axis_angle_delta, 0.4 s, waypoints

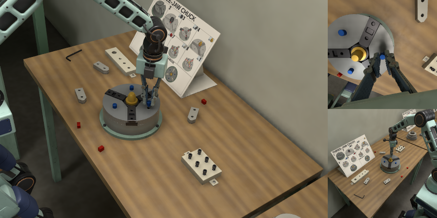R 551 -162 125, 0 0 -100, 71 -71 0, 15. Base. Camera -74 -1066 1049, 46 60 -66, 83 -55 8

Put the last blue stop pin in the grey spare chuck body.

position: 0.0 0.0 -0.8; rotation: 0.36 0.91 0.22 0.2; gripper: 0.0
base: 0.0 0.0 0.0
